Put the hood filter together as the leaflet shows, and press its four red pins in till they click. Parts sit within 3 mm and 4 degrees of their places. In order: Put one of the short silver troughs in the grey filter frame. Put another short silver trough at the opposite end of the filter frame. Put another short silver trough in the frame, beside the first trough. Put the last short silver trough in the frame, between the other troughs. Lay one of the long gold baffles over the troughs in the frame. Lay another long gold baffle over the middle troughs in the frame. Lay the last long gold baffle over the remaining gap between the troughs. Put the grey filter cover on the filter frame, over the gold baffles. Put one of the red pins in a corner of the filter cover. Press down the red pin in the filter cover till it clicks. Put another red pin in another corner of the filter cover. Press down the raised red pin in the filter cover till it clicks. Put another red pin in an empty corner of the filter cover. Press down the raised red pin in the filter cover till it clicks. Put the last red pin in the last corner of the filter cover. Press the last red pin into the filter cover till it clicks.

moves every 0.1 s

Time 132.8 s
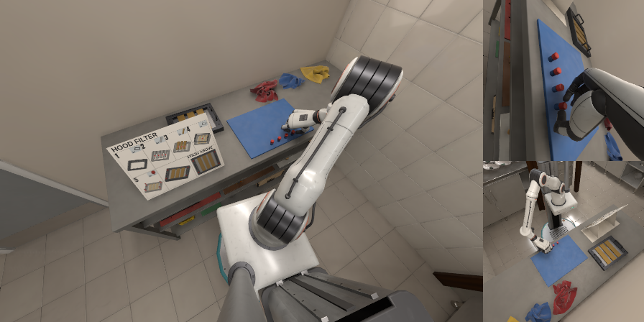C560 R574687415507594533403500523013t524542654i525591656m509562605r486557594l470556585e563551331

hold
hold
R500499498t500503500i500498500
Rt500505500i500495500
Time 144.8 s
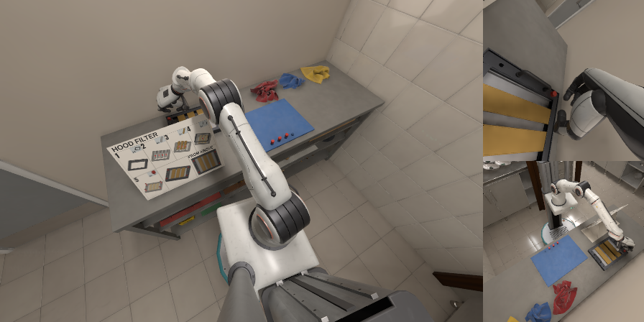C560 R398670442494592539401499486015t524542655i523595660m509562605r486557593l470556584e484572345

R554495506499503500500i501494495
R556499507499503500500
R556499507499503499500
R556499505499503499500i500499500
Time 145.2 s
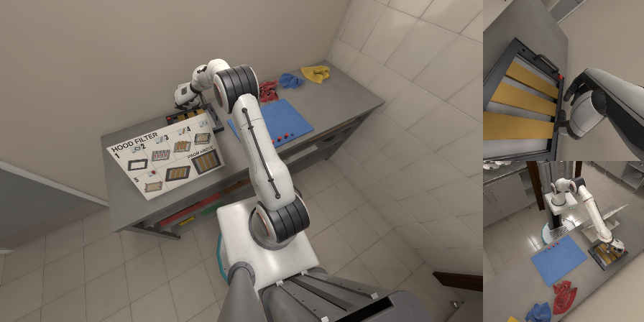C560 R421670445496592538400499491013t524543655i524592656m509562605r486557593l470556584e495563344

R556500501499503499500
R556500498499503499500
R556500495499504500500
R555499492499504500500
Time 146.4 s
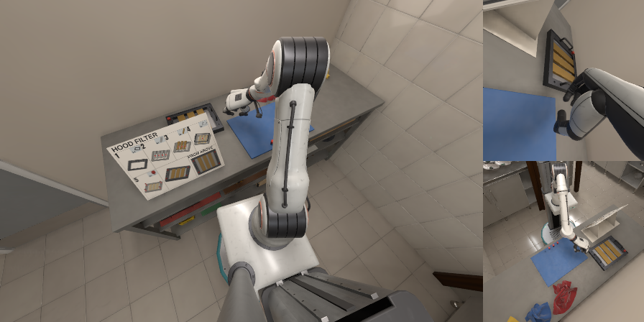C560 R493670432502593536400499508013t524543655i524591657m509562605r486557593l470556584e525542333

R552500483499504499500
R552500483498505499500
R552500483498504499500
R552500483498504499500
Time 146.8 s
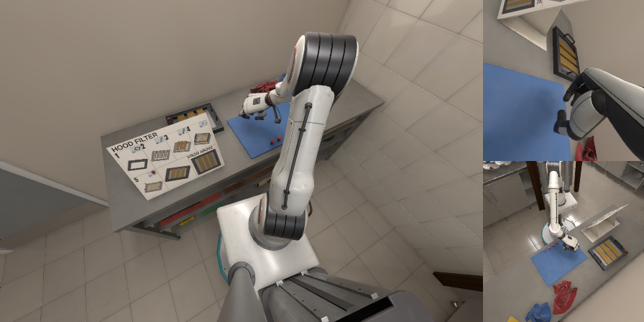C560 R516670425504594535401499514013t524543655i524591657m509562605r486557593l470556584e534539328

R552500482499504499500
R552499482499503499500
R553500481498503499500
R553500482499503499500
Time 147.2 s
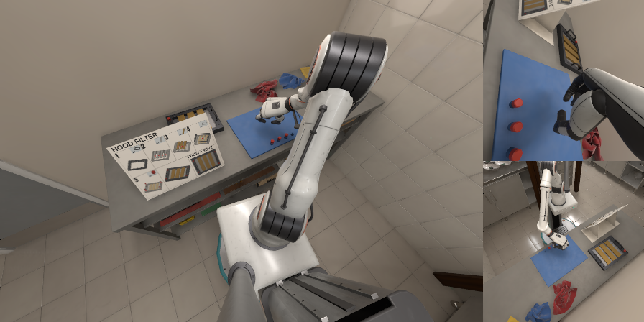C560 R539670418505594534402499518013t524542655i524591657m509562605r486557593l470556584e542537324

R552500482499503499500
R552501482498503499500
R549505484498503499500
R537517488
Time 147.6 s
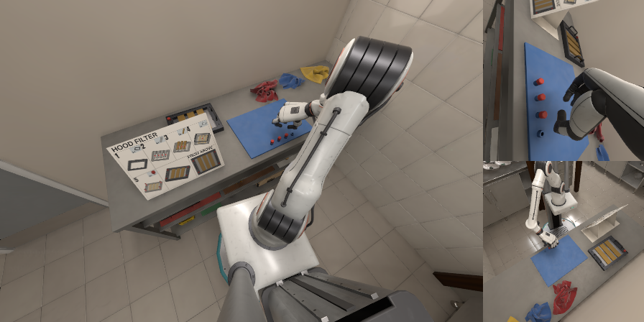C560 R558671411506594533402499522013t524542655i524591657m509562605r486557593l470556584e551538322

R522527492
R509524497
R503515499
R499506499
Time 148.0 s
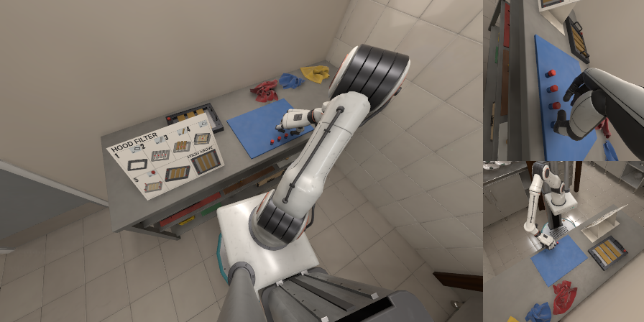C560 R564681409507594532403499523013t524542655i524591657m509562605r486557593l470556584e556543326

R499502499
hold
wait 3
R499500499
R498500499
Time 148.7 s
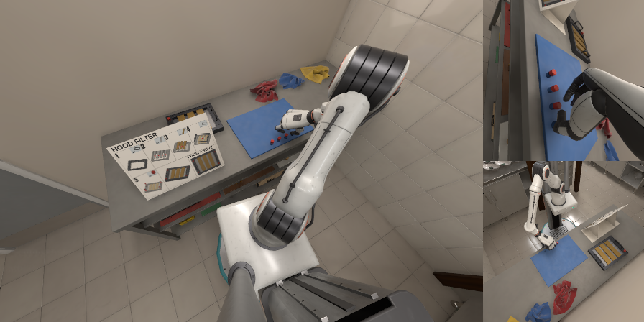C560 R564682409507594532403500523013t524542655i524591657m509562605r486557593l470556584e556543326

R498499499
hold
R499499499
hold
R500500499
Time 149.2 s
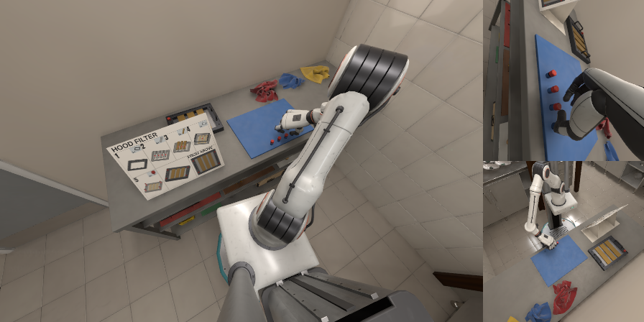C560 R564682409507594532403500523013t524542655i524591657m509562605r486557593l470556584e556543326

R500505499
R500510499501500500500
R499510499
R499507498
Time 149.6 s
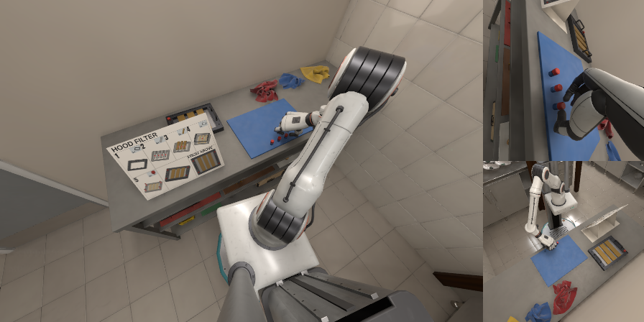C560 R564685409507594533403500523013t524542655i524591657m509562605r486557593l470556584e557545327

R499504498
R500502499
hold
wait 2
R500500500t500504500i500495500
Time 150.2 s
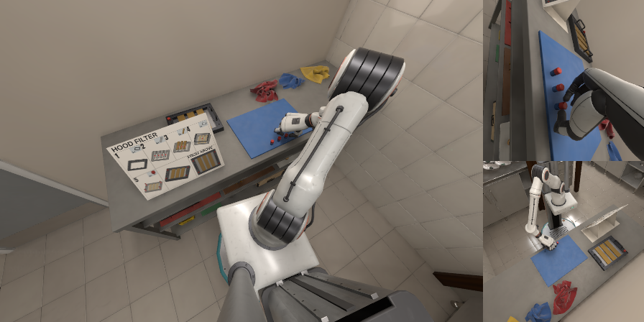C560 R564687409507594533403500523013t524542655i524591657m509562605r486557593l470556584e558546328

R500501500
Rt500504500i500495500
Rt500503500i501495500
Ri501495500
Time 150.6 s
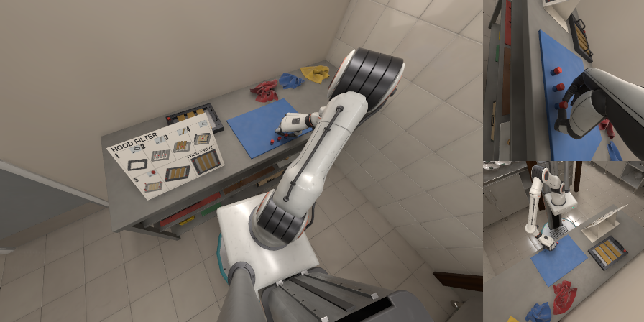C560 R564687409507594533403500523006t524547655i525586657m509562605r486557593l470556584e558546328

Rt500498499i500499499
Rt501504497i501494496m500500498r500500498l500500498
Rt502511495i502489494m500499495r500500496l500500496
Rt502515494i503486493r500500496l501500496
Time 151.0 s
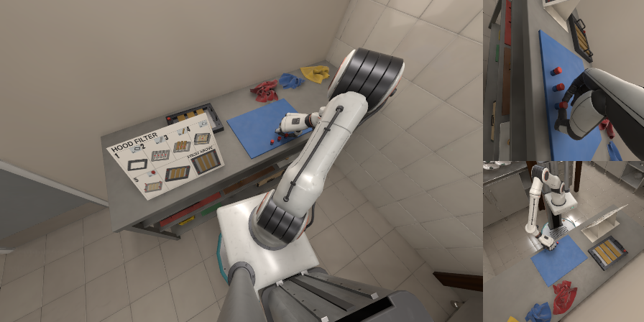C560 R564687409507594533403500523004t524547654i526583656m509562603r486557591l470556582e558546328

Rm500500495r500500496l501501496
Rt502515494i502486494m500500495r500500496l501501496
R500498499i502486493m500500496r500501496
R500493499m500500496r500501496l500501497
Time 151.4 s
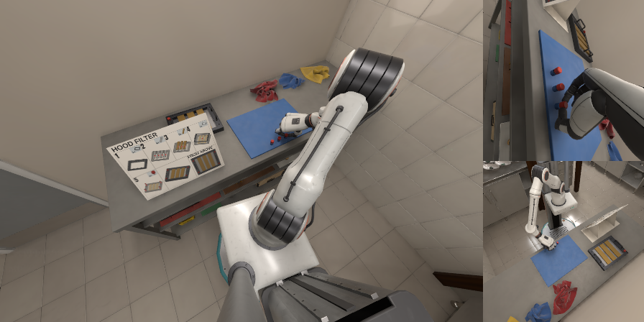C560 R564687409507594533403500523002t524548654i526583656m509561596r486557586l470557577e558546328

R499485499m500500496r499501496l500501497
R498472499m500500496r499501496l500501497
R493462501m500501496l500501497
R479465509r500502498l500501498
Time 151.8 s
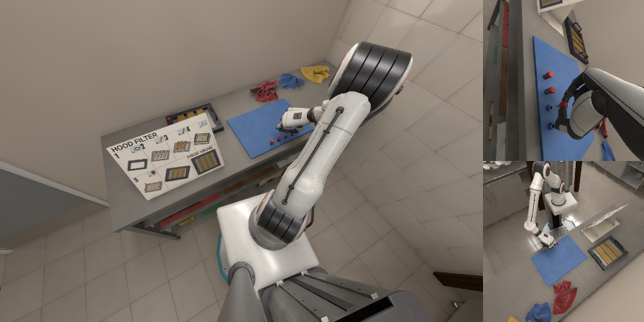C560 R563676410507594533403500523002t524548654i526583656m509562591r486558581l469558574e554540323

R465476516500498500500
R456488521500496500500m500502499r500502499l500501499
R452495523500496500500
R452500523500496500500
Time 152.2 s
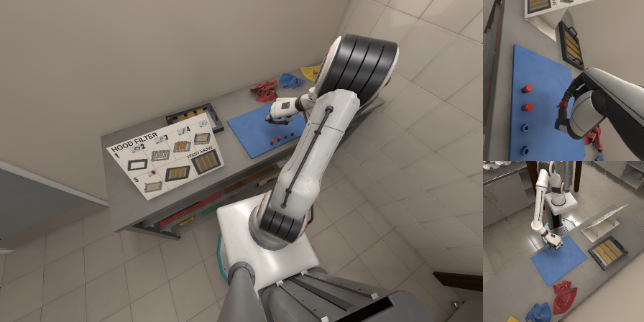C560 R545669418507594533402501519003t524548654i526583656m509564589r486560580l469560572e545538324

R451500524501496501500
R452500523502496501500
R452499523502495501500
R453499523501494501500
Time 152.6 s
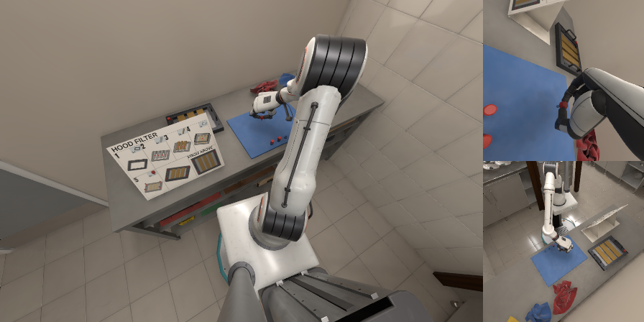C560 R524669429505594534401501512004t524548654i526583656m509564589r486560580l469560572e538541330

R452499524501494501500
R452500523502495501500
R453499523502495501500
R453499523501495501500
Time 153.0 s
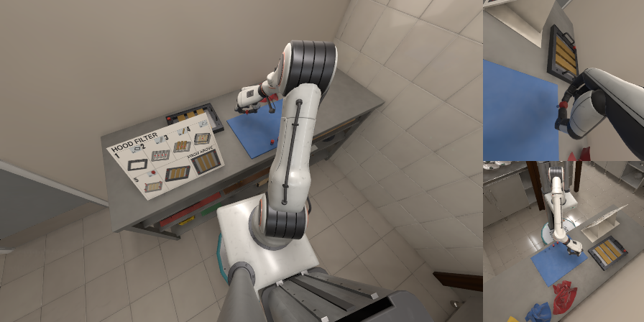C560 R502669439502594534400501504004t524548654i526583656m509564589r486560580l469560572e530546337

R453500523501495501500
R453500523502495501500
R453499523502495501500
R453499524502495501500
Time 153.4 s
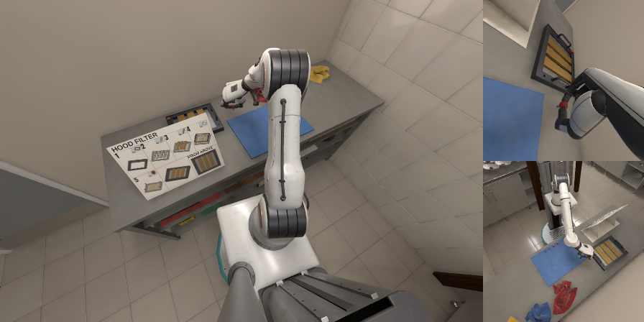C560 R481669450499594535400501497004t524548654i526583656m509564589r486560580l469560572e522554345

R453500524501495501500
R453500523501495501500
R452499524502496501500
R453500524502496501500
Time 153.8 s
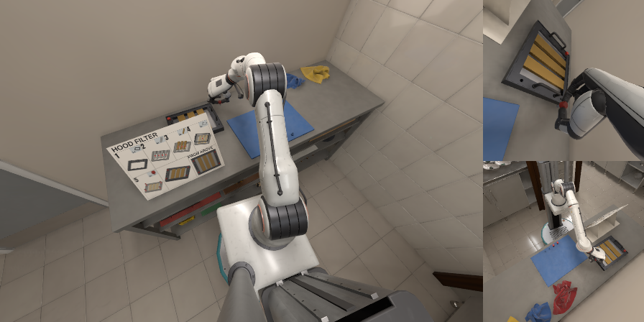C560 R459669460497594535401500489004t524548654i526583656m509564589r486560580l469560572e512566352

R456503523501497501500
R466515518501498501500
R476525512t503515494r499501499
R489524506
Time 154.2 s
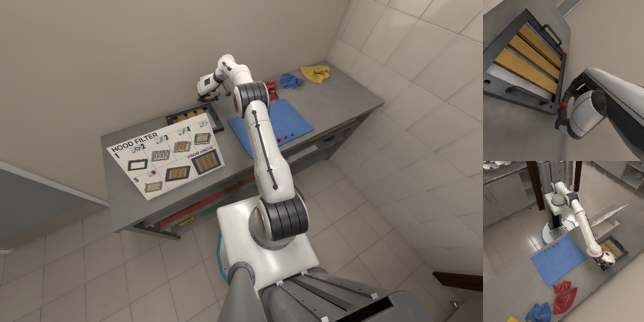C560 R444675468496594535401501486004t524549654i526583656m509564589r486560580l469560572e505584359

R498514502
R502506500
R502504499
R501503499
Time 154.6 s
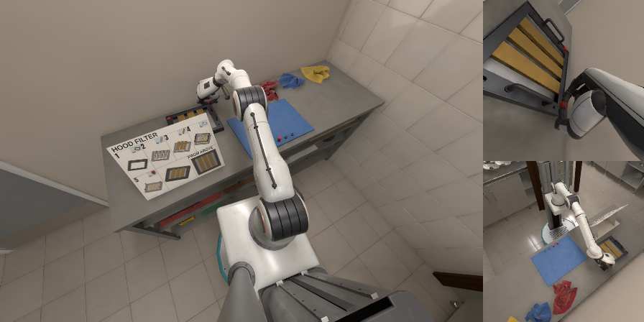C560 R443680468495593536401500486003t525549654i526583656m509564589r485561579l469560572e505587360

hold
hold
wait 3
R502499499
hold
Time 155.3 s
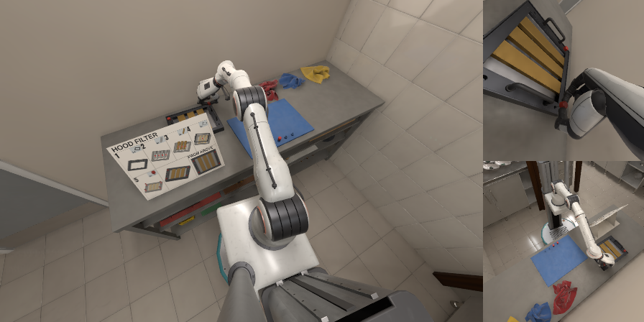C560 R443680468495593536401500486003t525549654i526583656m509564589r485561579l469560572e505587360

hold
hold
R500503502499500501500
R500507504497499502500
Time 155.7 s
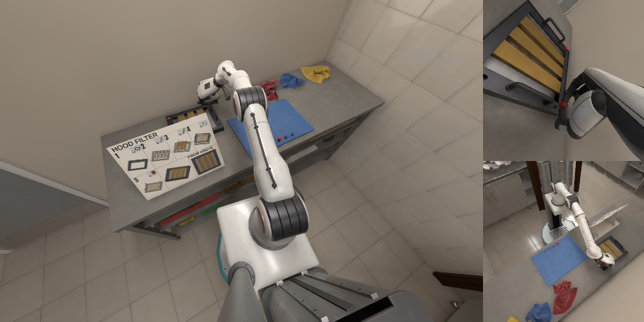C560 R443680469494593536401499486003t525549654i526583656m509564589r485561579l469560572e505588360

R500508503
R500504500
R500502498
R501503499
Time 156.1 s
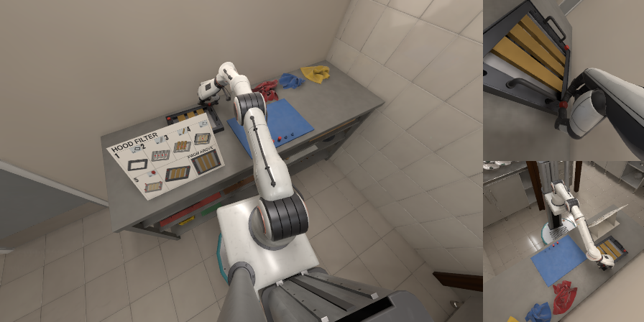C560 R443684469493594533401498485003t525549654i526583656m509564589r485561579l469560572e505594362

R501504499
R501505499
R501506499
R501507498
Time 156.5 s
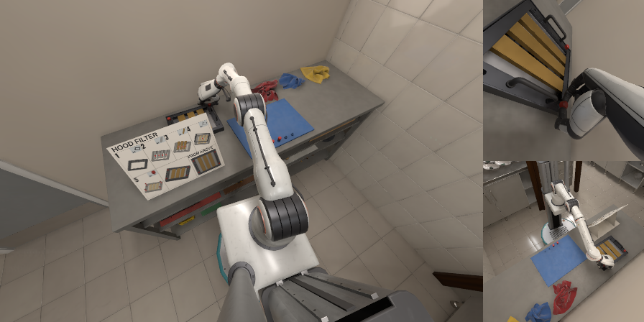C560 R442685470493594533401497485003t525549653i526583656m509564589r485561579l469560572e505595362

R502506498
hold
hold
R501501499t503511496i501489495
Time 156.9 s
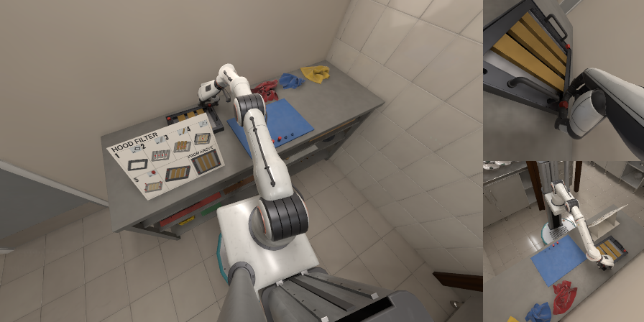C560 R442686470493594533401497485003t525549653i526583656m509564589r485561579l469560572e505595362

R501499499t501504499i500496499
Rt500499500i501500500
Rt500499500i501501500
Rt500498499i500501499
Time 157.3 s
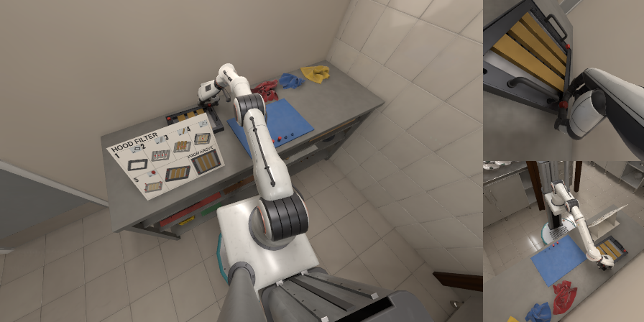C560 R442685470493594533401498485006t525547654i527585657m509564589r485561579l469560572e505595362

R501498499t500498500i500502499
R501492499t500495500i499505499m500499502r500499502l500499502
R501485499t500495501i499506500m500499508l501496504
R503480498501500500500t500498501i499504501m500499508r500497508l501499506
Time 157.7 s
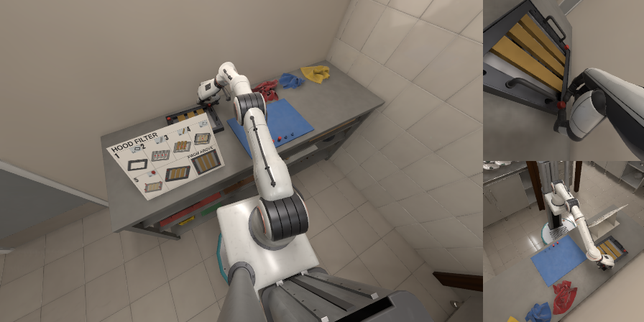C560 R442683470493594533401498485012t525543654i525590656m509563592r486560581l468558574e505593361

R506481498502500499500i499501501m500500509r500498506l501498508
R513488499504500499500m500499508l501499506
R518498499504500499500m500499507r500500503l500500502
R514507499m499500503r500500503l501500503
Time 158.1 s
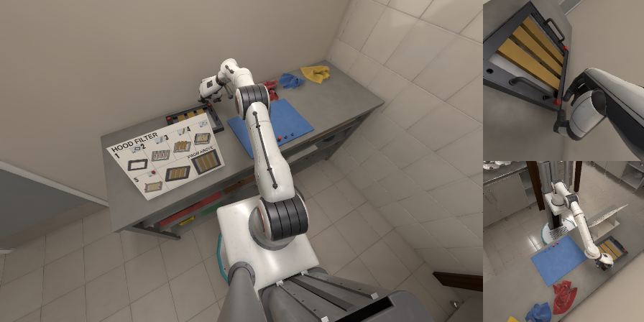C560 R447678470494592538401500485013t525543654i525591657m509562604r486558588l469556581e507584360

R505511500m499500502r500500503
R501516499m500500501r500500503
R500516499r500500503l501499501
R501519498
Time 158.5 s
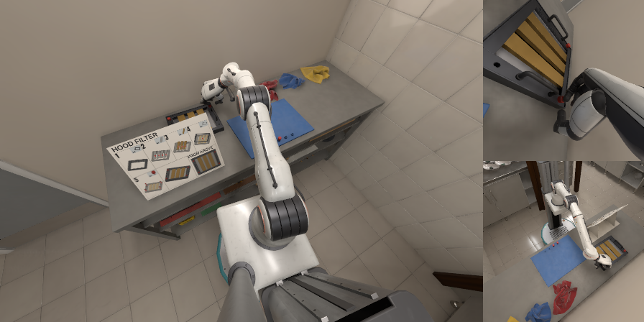C560 R448682471493592538401499485011t525543655i525589654m509562605r486558592l470556584e507587361

R501522498500500499500i499503503
R502520498i499503504r500500501
R503520497i499504506
R503520497i498505507
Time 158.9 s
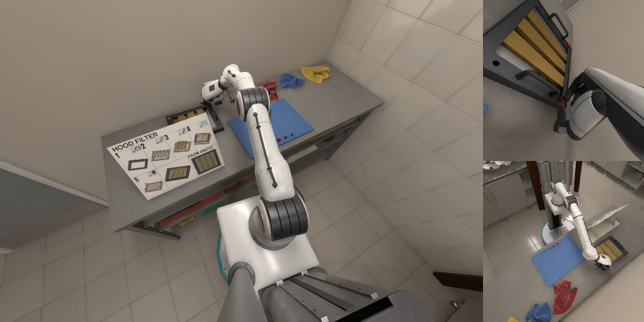C559 R448683471492592539401498486011t525543654i525589652m509562605r486557593l470555585e507588362

Ri498505508
Ri498506508
Ri498507509
R503519497i498507509
R503515497i498508510
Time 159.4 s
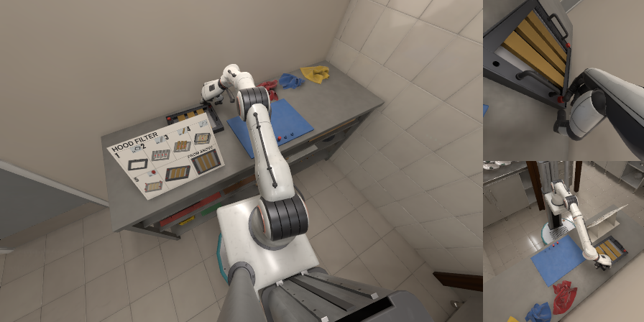C559 R448683471492592539401498486011t525543654i525589654m509562605r486557594l470555585e507588362

R503507497i498509510
R502493498i498509509
R503478498
R511468492501499499500
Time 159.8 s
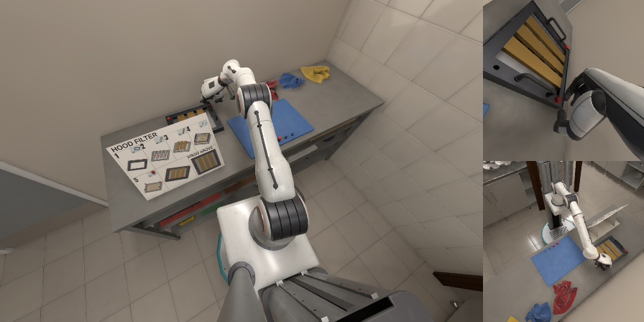C560 R449677469494592538401499485015t525543654i523598663m509562605r486557594l470555585e508584359

R523466484501497499500i501496495
R534479476499495499500i501494494
R541493472498494499500i501495495
R544500470499493500500
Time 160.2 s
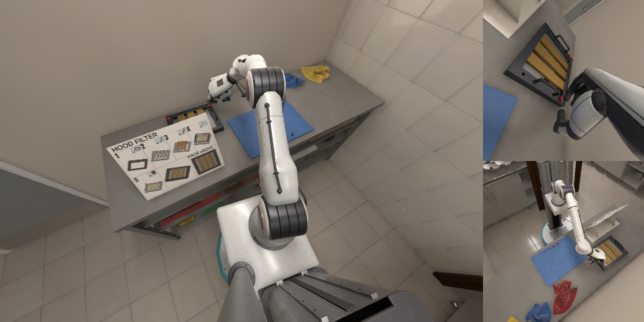C560 R465669459492592538403500478013t525543654i524592657m509562605r486557594l470555585e514568354

R545500470499492500500
R545500471498491499500
R545500471497491499500
R545501470497490499500
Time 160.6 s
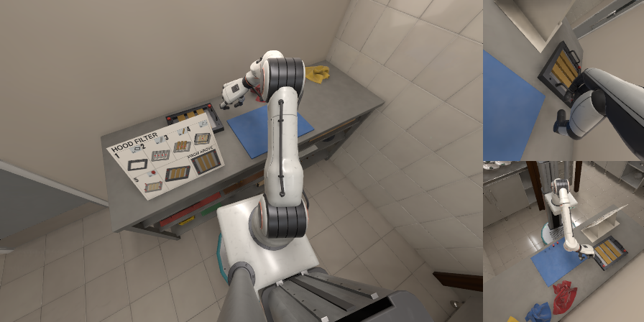C560 R484669447487592536406500465013t525543655i524592657m509562605r486557594l470555584e524560349

R545500470498490499500
R545500471498489498500
R545500471498489498500
R545501471497489499500
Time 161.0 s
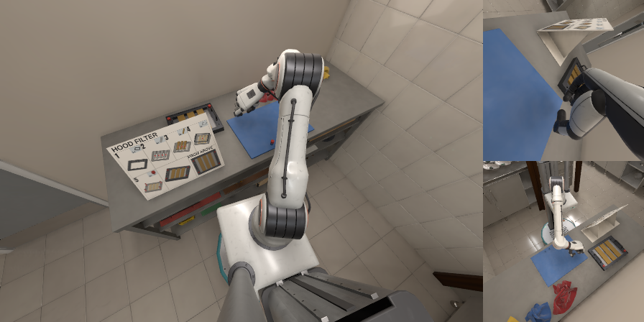C560 R503670435482593533413501450013t525543655i524592657m509562605r486557594l470555584e532555346

R545500470497489499500
R545500470498490499500
R544500471498490499500
R544500471498490498500
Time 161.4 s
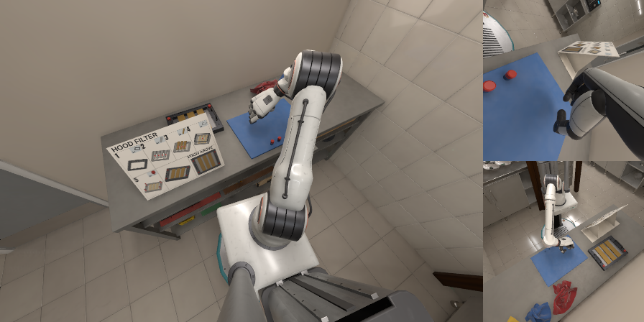C560 R522670422478593528422501437013t525543655i524592657m509562605r486557594l470555584e540553343

R544500471498491498500
R544500470498492499500
R544501470498492499500
R544504471498492499500
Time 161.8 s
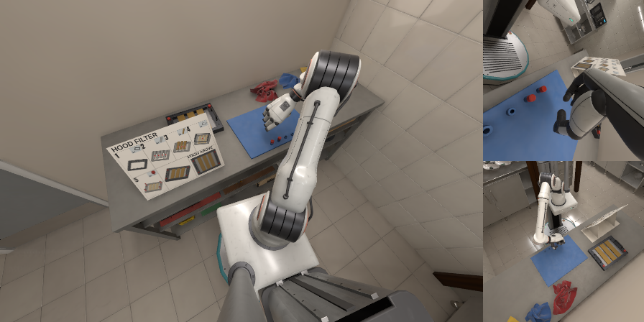C560 R541670410475594524431500428013t525543655i524592657m509562605r486557594l470555584e547552340

R540508473498494499500
R528519480499496499500
R515527489
R506524495499500498500
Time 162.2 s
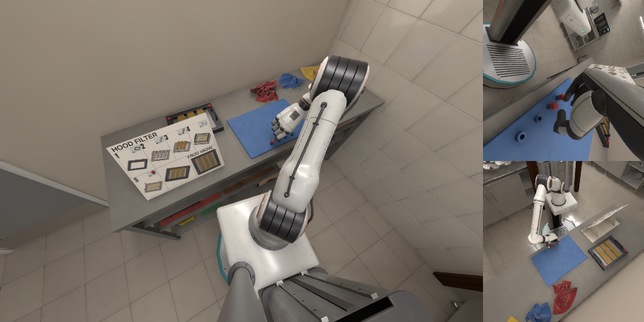C560 R551679403474594522434500425013t525543655i524592657m509562605r486557594l470555584e553555340

R501513499
R499505499
hold
hold
R500499499
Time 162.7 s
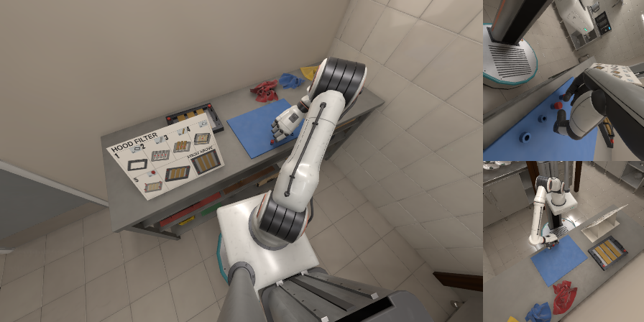C560 R552682403476595522434500425013t525543655i524592657m509562605r486557594l470555584e553556341

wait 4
R499500499
R498500499
hold
hold
hold
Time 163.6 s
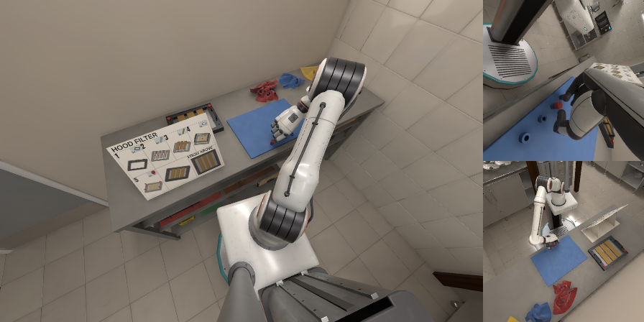C560 R551682403476595522434500425013t525543655i524592657m509562605r486557594l470555584e553556341

R499504498
R498509498
R497510498
R498508498
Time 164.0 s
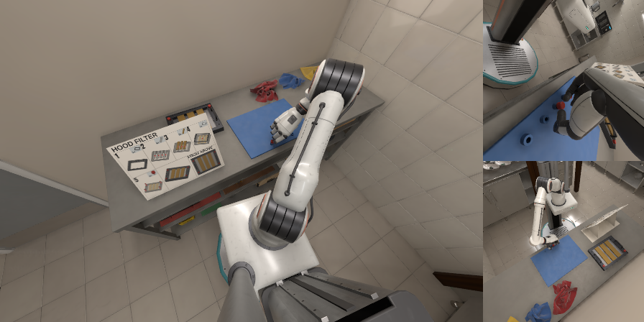C560 R550685402476595522434500425013t525543655i524592657m509562605r486557594l470555584e554558342

R499505498500500500500
hold
R499500499
hold
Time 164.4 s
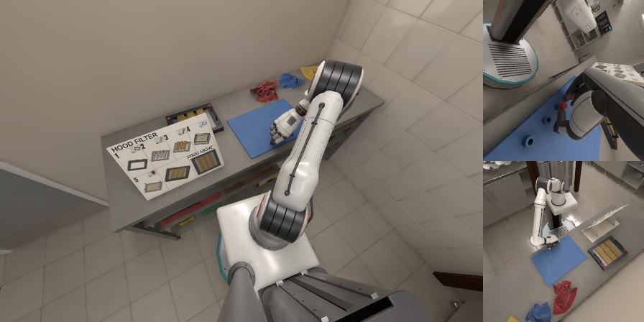C560 R550687402476595521434500425013t525543655i525591657m509562605r486557594l470555584e554558343

hold
hold
R500499499t500503500i501494500
R501499499
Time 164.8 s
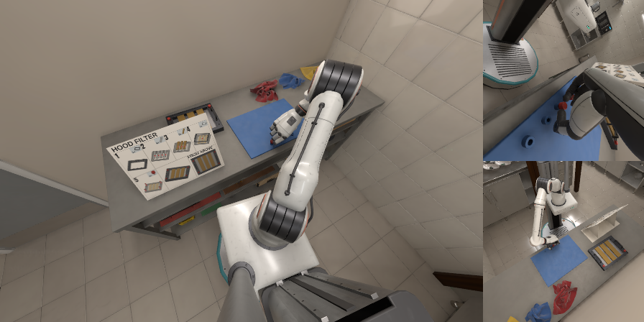C560 R550687402476595521434500425011t525543655i525590657m509562605r486557594l470555584e554558343

Ri500494500
Rt499503500i500494500
Ri500494500
Rt500501499i501497498
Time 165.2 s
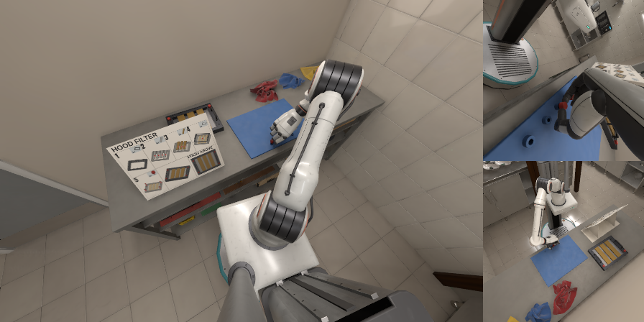C560 R551687402476595522434500425005t524546655i525583658m509562605r486557594l470555584e554558343

Rt501507496i501492495m500500497r500500497l500501497
R500499499t502513493i503487492m500499495r500500496l501500496
Rt502515493i503486492r500500496l501501496
Rt502516494i503485493m500500495r500500496l501501496
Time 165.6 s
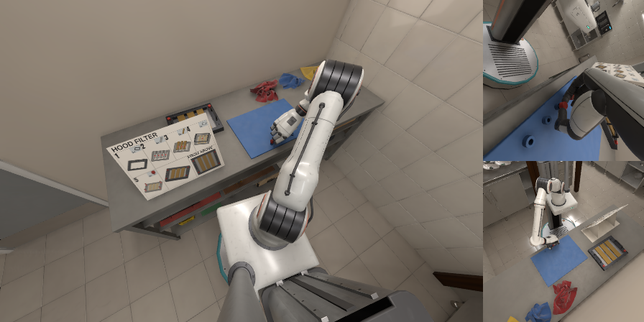C560 R551687402476595522434500425003t524548653i526582656m509561601r486557590l470556581e554558343

Rm500500495r500500496l501501496
R500498499m500500496r500501496
R500493499m500500496r500501496l500501497
R499485499i502484492m500500496r500501496l500501497
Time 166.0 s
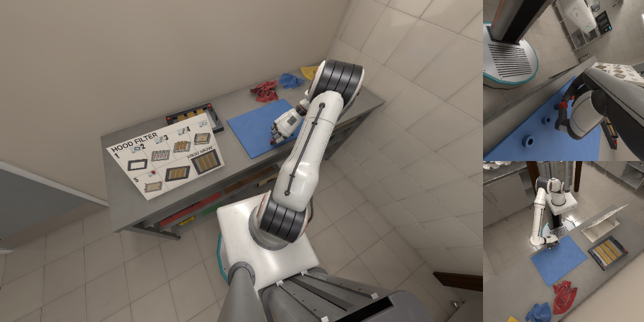C560 R551686402476595522434500425002t524548654i526582657m509561595r486558585l470557576e554558342

R498472499m500500496r499501496l500501497
R494463500m500501497
R479465503t503515494m500501497r499502498l500501498
R463475506499499501500
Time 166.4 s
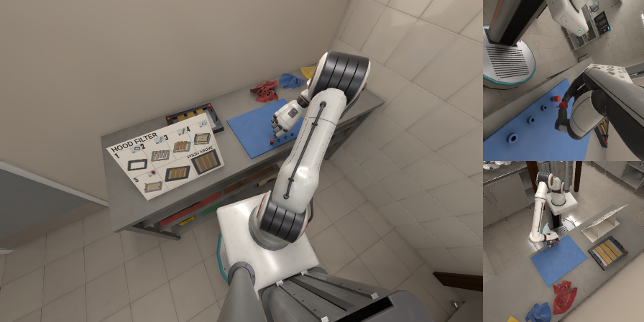C560 R547672403476595522434501425003t524548654i526582657m509562590r486559581l469558573e550550338

R452486509499498501500m500502499r500502499l500501499
R448496509500497500500
R446500509
R446500509500498501500
